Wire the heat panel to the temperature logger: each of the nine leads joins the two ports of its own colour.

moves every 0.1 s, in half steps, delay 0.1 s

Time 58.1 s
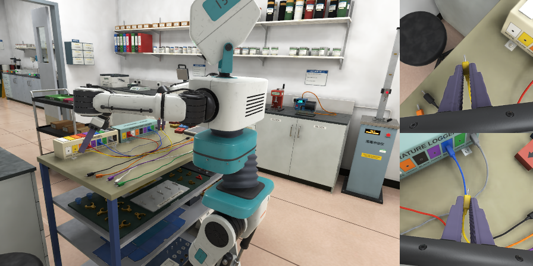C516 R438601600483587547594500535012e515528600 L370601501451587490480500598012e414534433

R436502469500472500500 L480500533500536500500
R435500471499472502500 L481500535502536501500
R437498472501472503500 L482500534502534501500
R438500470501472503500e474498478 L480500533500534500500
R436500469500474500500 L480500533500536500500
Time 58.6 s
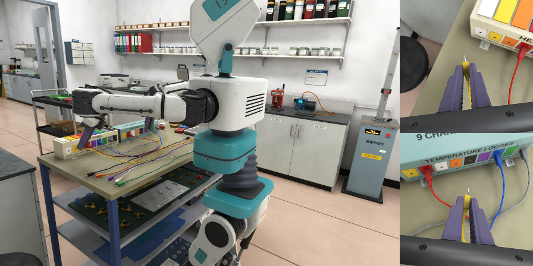C516 R420601591470586541581500559012e507530593 L365601510450587507514500599012e414534432

R436500469500474500500 L482500534502536501500
R438502470499472502500 L480502533502536501500
R441510477501472503500 L479510531500536500500
R446520480502474501500 L483520529500534500500
R460530488500480500500 L485530522500526500500
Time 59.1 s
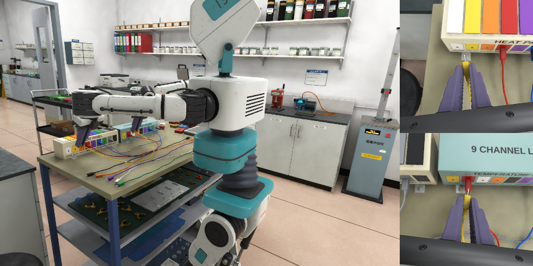C516 R403602584461586532563500578012e499534586 L359602519456587524547500588012e414537433

R475534495499488502500 L490536515500516500500
R487530498499494502500 L494530508501508503500
R494518501 L498520503
R500508500 L498508499500500500500
hold
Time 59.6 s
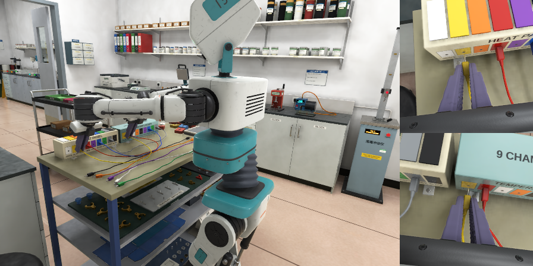C516 R398609583458586528556500583012e498538584 L357609522458586529556500583012e414540434

hold
hold
R496500502 L498498503
R492500504 L494498506
R488500507 L487500508
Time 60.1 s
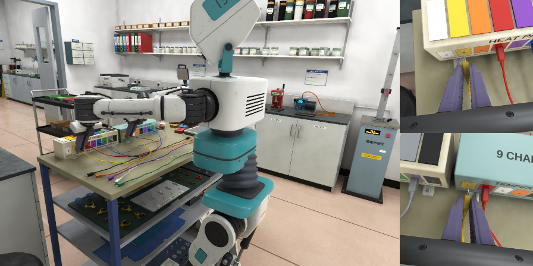C516 R397609583458586528556500583012e497539583 L357609523458586528556500583012e414540435

R486500510 L483500510
R485500512502500501500 L482500512
R481502514 L482500512502500504500
R485502512 L486500510
R486500510502500504500 L486500510
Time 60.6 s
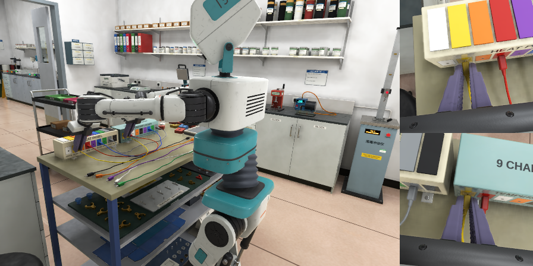C516 R395609585459586528556500583012e495540580 L353610525458586528556500583012e414541439

R486502510 L489500509504500505500
R489502509503500507500e502492504
Re504494505
R491500506
hold
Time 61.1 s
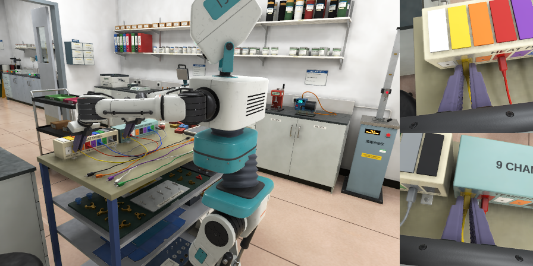C516 R394609585456585529556500583012e495539580 L353610525457586529556500583012e414541439

hold
R495500504502500501510 L495500504502500501510
R500500500500500500508 L500500500502500501508
L500500500502500501500
R500500500
L502500501500500500500
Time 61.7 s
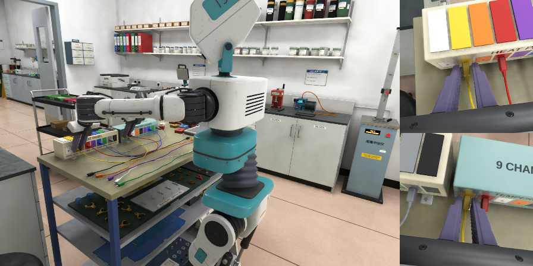C516 R394609585456585529556500583020e496539581 L353609525457586529556500583020e414540438

hold
L500500500
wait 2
R504490498500506500500 L502490497500494500500
R509478497500514500500 L507478493500486500500
R526464498500524500500 L517464485500474500500
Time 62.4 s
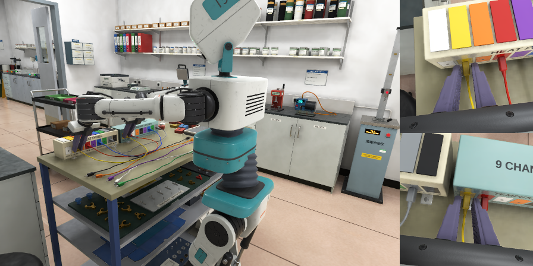C516 R395608585457585531559500581020e495537581 L354608525456586528553500585020e414539438

R545460501500534500504 L527460475500466500505
R565470508498538499500 L536470461498464499500
R580484513498538499500e525476531 L540484455498462499500
R586494522499538497500e531476533 L539496454500462500500
R587500528499538497500 L536500454500462500500
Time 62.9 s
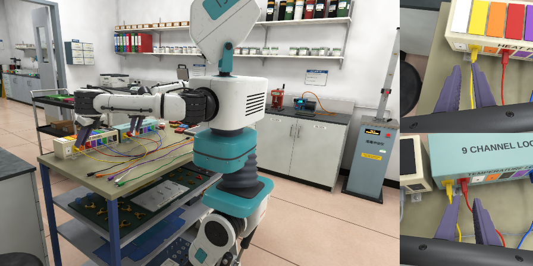C516 R411600587469585542582501558024e501530587 L362600516450586512523500597025e414534434

R585502531499538497500 L533502455499462497500
R581500533498538499500 L531498458499462497500
R581502533498538499500 L531500458498462499500
R581502533499538497500e531492526 L530502460500462500500
R580502532499538497500 L530502460501462498500
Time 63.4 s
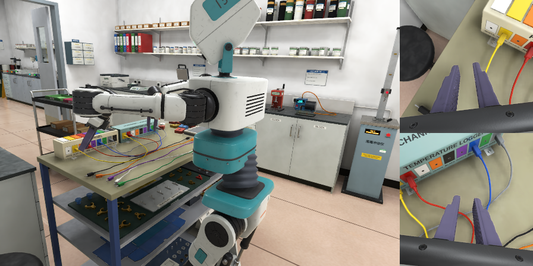C516 R434601595487586550597501525024e510529596 L371600503449586494487500599025e414534433

R580500532498538499500 L531502458499462497500
R581504533498538499500 L531504458498462499500
R580508535501538498500 L530508460498462499500
R579514534501538498500e538502523 L530514460500462500500
R578520531498538499500 L530520460501462498500e498506499
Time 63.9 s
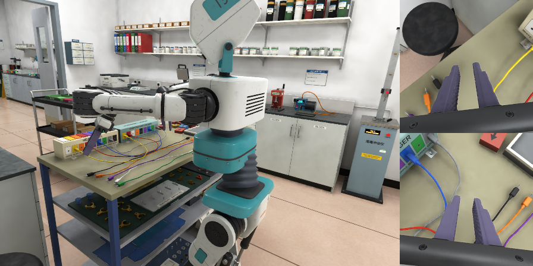C516 R456602605505586551599501489024e520530603 L380602492456586476452500588025e414536433

R578524531498538499500 L530524460501462498500
R580528532498538499500 L530528460498462499500
R573526528498538499500 L527528463498462499500
R559522523500536500500 L523522470500464500500e500504500
R542514516500528500500 L516514477500472500500e500494500
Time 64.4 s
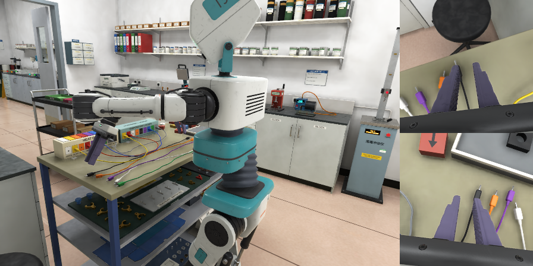C516 R477608613523587544589500454024e531533609 L388609481468587462424500565025e414538432

R527510511500518500500e509500504 L509508487500482500500e499492502
R511504505500508500500e503502502 L504504493e498494503
L501500498501498498500
hold
L500500500500500500500
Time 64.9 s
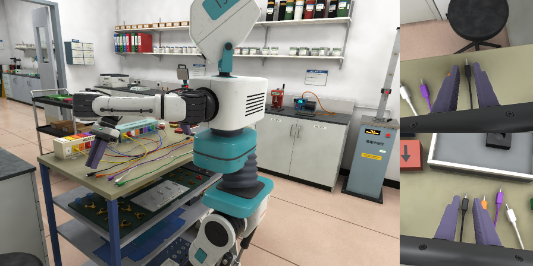C516 R482610615528587541583500444024e533534609 L389610478472587459417500555025e414537432

R500502500 L500502500
R500508500 L499508502
R499516502 L497516501
R497526501 L497526501
R498534499 L500534500
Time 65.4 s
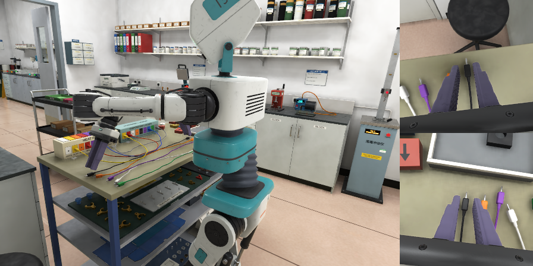C516 R482613615528587541583500444024e533536609 L389613478472587459417500555025e414539433

R500530500 L500530500
R500518500 L499520502
R500510500
hold
hold
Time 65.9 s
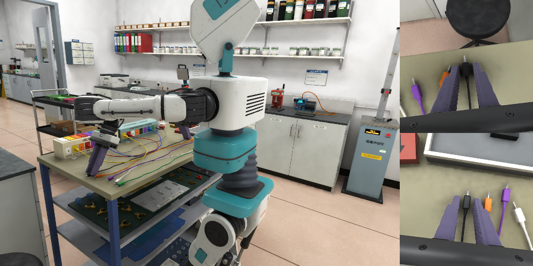C516 R482618615528587542583500444024e532538609 L389618478472587459417499555025e414541434

R500504500498500499476 L500506500500502500475
hold
hold
hold
L497506501
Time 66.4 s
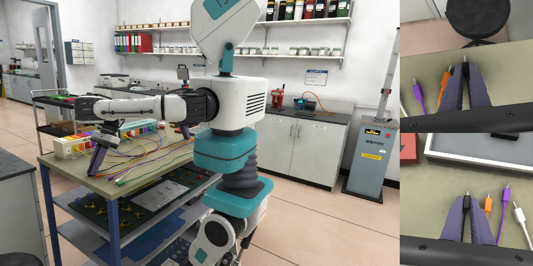C516 R482618615528587541583500444012e532538609 L389618478472587459417500556012e414541434

R503504499500500500500
hold
hold
R500492500498494499500 L497492501500506500500
R500478500498486499500 L498478503500514500500
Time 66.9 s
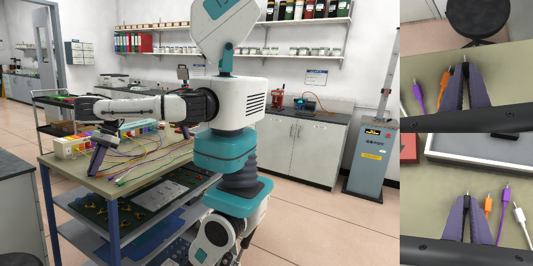C516 R482618615528587542583500444012e532537609 L389618478472587459417500556012e414540433

R490456500500476500500 L500458514500524500500
R479444498500468500500 L501444530500532500500
R463442497500464500500e501462498 L500442550500536500500
R450448495500462500500 L499446569500538500500
R441462494501462498500 L499462579500538500500
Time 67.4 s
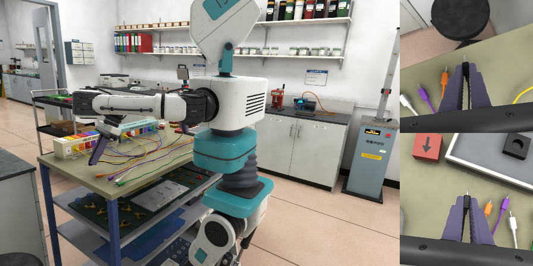C516 R476605615515587547595500470012e534530609 L389605487461587468436500577012e414534435

R440478493500462500500 L501478585500538500500
R437492493502462501500 L501492588500538500500
R438498495502462501500 L501498588500538500500
R437500493500462500500 L501500588502538501500
R437500493499464502500 L501500588502538501500
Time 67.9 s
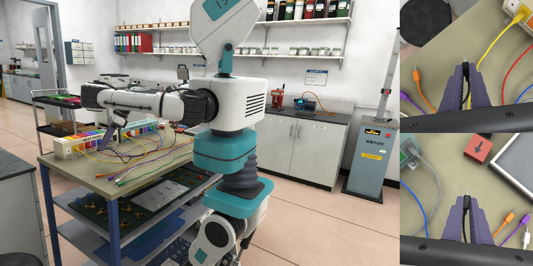C516 R459601613498586550600499506012e528528607 L389601511453587484468501595012e415532449

R438500492499462502500e489494495 L501500588502538501500
R440500493500462500500 L501500588502538501500
R440500493500462500500 L502500586500538500500
R438502495499462502500 L501502585500538500500
R438500495501462503500 L501500588503538499500
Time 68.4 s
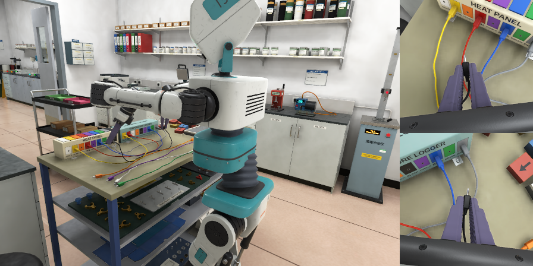C516 R442601611480587546591499541012e524529605 L390600535450586501504501600012e418532461

R438500492501462503500 L501498588503538499500
R438500492500462500500 L501498588502538501500
R438502495500464500500 L501502585502538501500
R440510496499464502500 L499510579502538501500
R449520497501464503500e487512494 L496520570502536501500
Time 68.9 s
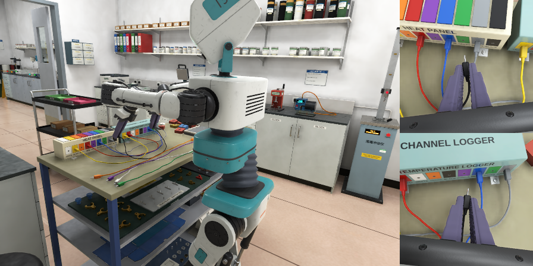C516 R424601609465587535571500571012e520531603 L390601559454586520540500592012e422534472

R461530500502472501500 L494530552502528501500
R474534502500482500500 L493534532500518500500
R487528501500490500500 L495530514500508500500
R497518501 L499518504
L500508500
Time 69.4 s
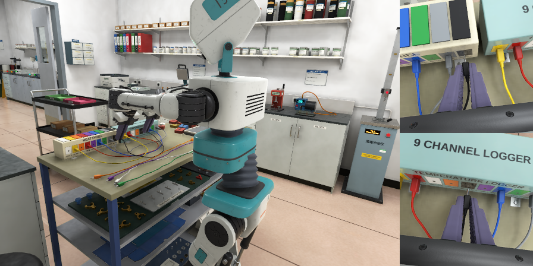C516 R416609610459587528556500583012e517536601 L389608570458586528556500583012e425539476

R500502500 L498502499500500500500
hold
hold
R499500502 L497502501
R494500506 L493502503
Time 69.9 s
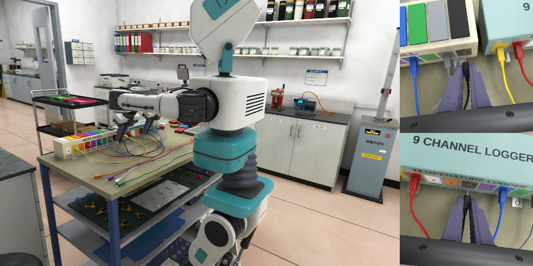C516 R416609610459586528556500583012e517536601 L389609569458586528556500583012e425540476

R487500508 L490502508
R483500510 L485500512
R482500512 L482500512
R482500512501500503500 L481500511501500503500
R485500512 L483500510502500504500
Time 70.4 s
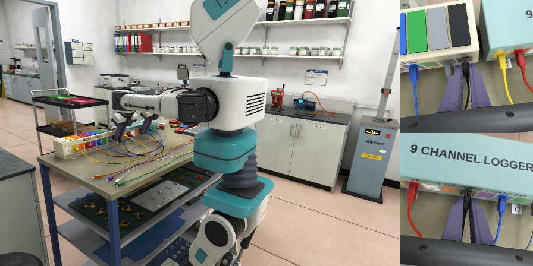C516 R413609612459587528556500583012e514537599 L385609572458586528556500583012e427541480

R487500508502500504500 L487500508
R488500507504500505500 L488500507504500505500
R488500507503500507500 L488500507506500506500
R488500507503500507500
hold
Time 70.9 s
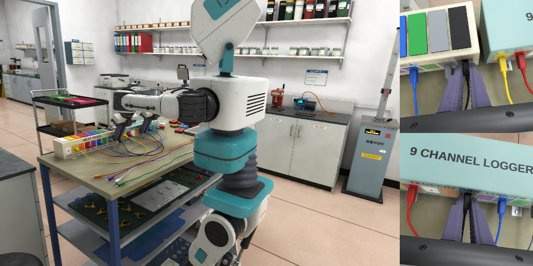C516 R412610612457586529556500583012e514537599 L385610572457586529556500583012e427541480

hold
R495500504501500503510 L495498504502500501510
R499500502500500500508 L499498502500500500508
R500500500
hold
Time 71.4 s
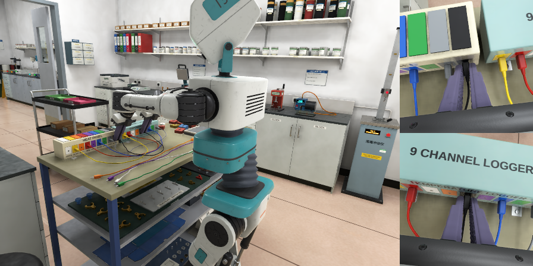C516 R412609612458586529556500583012e514537600 L385610572458586529556500583012e427541480

L499498502
hold
hold
hold
R504490498500506500500 L502490497500496500500
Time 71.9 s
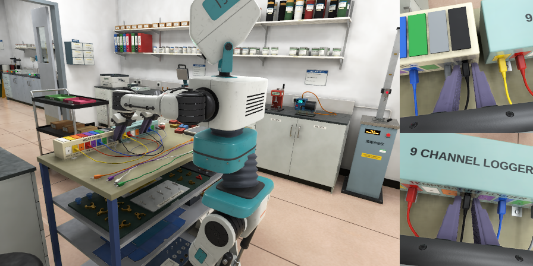C516 R412610612457586529556500583020e514537600 L385609572457586529556500583020e427540479

R509478497500514500500 L507478490500490500500
R522464493500522500500e500470500 L513464477500484500500
R538458490500530500505 L520460460500478500505
R557470488500534500500 L524470439500476500500
R568486488498536499500 L524486425498476499500
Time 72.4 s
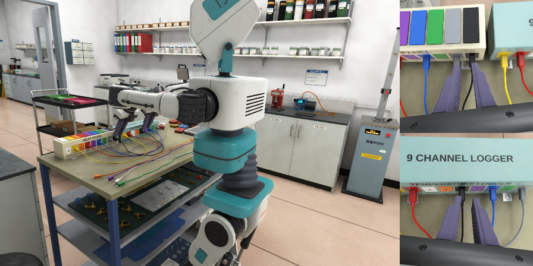C516 R421601610465585538574500568020e517531601 L389601563453585522542500591020e423534474

R572494493498536499500 L520496417499474497500
R570500497498534499500 L515500414499474497500
R568502500499534497500e514490507 L512502414498474499500
R565500500499536497500e511488505 L510502417498474499500
R562500501500536500500 L507502418498476499500
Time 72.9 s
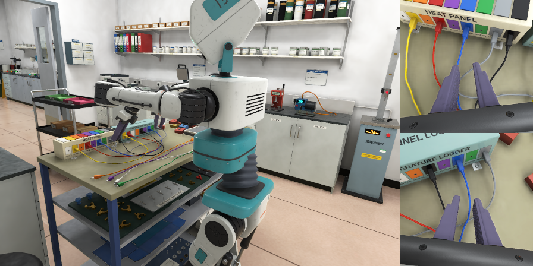C516 R440600609480586547592500539025e522528604 L393600540449586510519499598025e417531460

R562502501500536500500 L507502418498476499500
R564502502498536499500 L507502418498474499500
R562500501498536499500 L507502418499474497500
R564500502499534497500 L509502419499474497500
R565502500499534497500e517494507 L509502419498474499500
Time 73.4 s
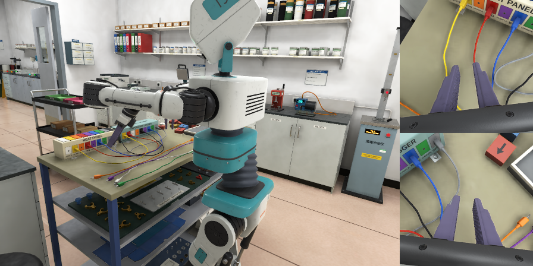C516 R458600609496586551600500507025e527528606 L395600517449586498495499600025e414531446

R562504501498536499500 L509504419498476499500
R562506501500536500500 L509506419498476499500
R562512501500534500500 L507512418498474499500
R564520502498534499500 L509522419498474499500
R562526501498536499500 L508526421498476499500
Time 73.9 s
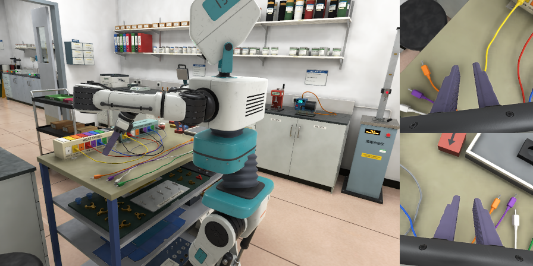C516 R475603610513587548596501473025e533530609 L398603495452586486471499596025e414533432

R560528500500536500500 L508526421500476500500
R556524499501534498500 L508526428500474500500
R549522499499532497500 L505522438498476499500
R535516502498526499500e512502503 L503516456498482499500
R521510502500518500500 L504510473498488499500e502500487
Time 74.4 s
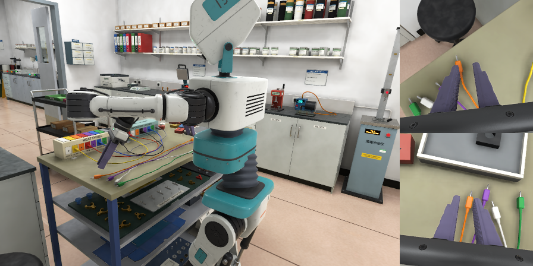C516 R489610610528587542583500445025e538534611 L399610477456586476451500587025e415536421

R507502500500508500500 L502504489500494500500e500494493
hold
R500502500
L500500500
hold
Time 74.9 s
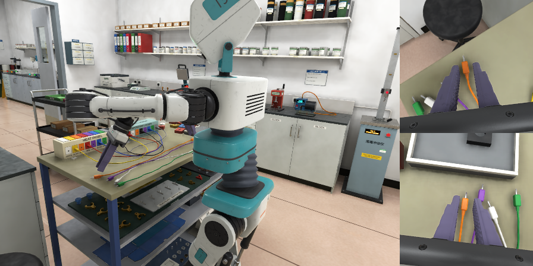C516 R490610610529587541581500442025e538533611 L400610475457586475449500586025e415536420

R500506500500502500500 L496506495500496500500
R497516501 L493514493500490500500
R497526501 L493526493500490500500
R498534499 L496534495
R500530500 L499530497
R500520500 L500520500
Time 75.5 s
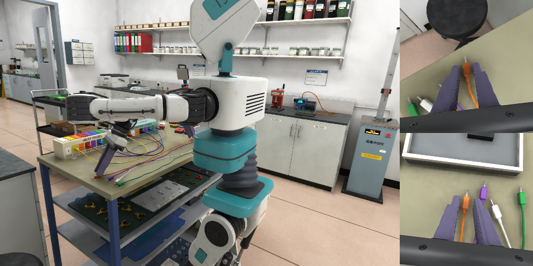C516 R490616610530587540581500441025e536536610 L398616474458586472444500583025e415539421

hold
R500504500
hold
R500504500500502500476 L499504502501500498475
hold
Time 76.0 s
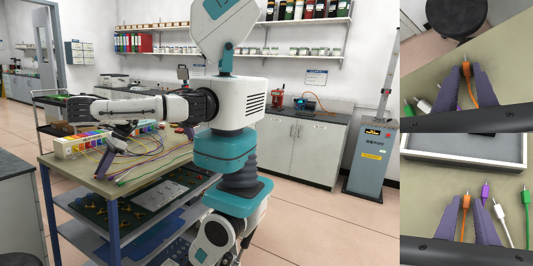C516 R490618610530586541581500441025e536537610 L398618474458587472444500583025e415539421

hold
L499504502500500500500
hold
L499504502
hold
hold
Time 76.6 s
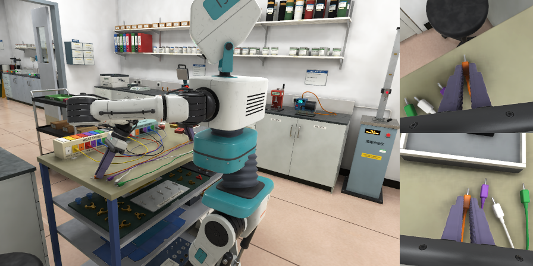C516 R490618609530586541580500440012e536537610 L398618474458586472444500583012e415539421

R499492502499492502500 L499492502500504500500
R496478502499486502500 L498476503500510500500
R487458501500478500500 L493456510500518500500
R476444496501470498500 L489446517500522500500
R462442496501466498500 L482444527500524500500
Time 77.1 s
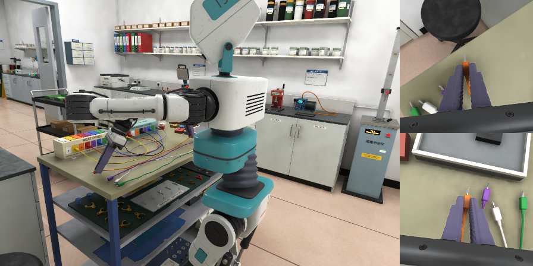C516 R487609609523587545589500455012e538533611 L397609476455587477455500589012e416535418

R447448496500464500500 L475446536500526500500
R438462495500464500500 L471460543500526500500
R434478494500466500500 L469480546500526500500
R432492493500466500500 L468492548500526500500
R432498493500464500500 L470498548502526501500
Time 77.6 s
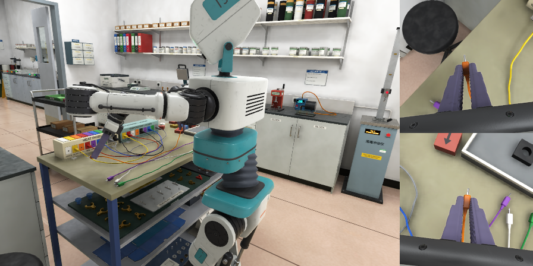C516 R470601608507586550599499487012e531528608 L389601488452587489478500598012e415531421

R433500491500464500500e480492491 L470500548502526501500
R433500491501464503500e478494490 L469500546501526503500e498494513
R432500493501464503500e480500491 L469500546502526501500
R434502494500466500500e480502491 L470500548500528500500
R434502494500464500500e484498492 L470500548500528500500
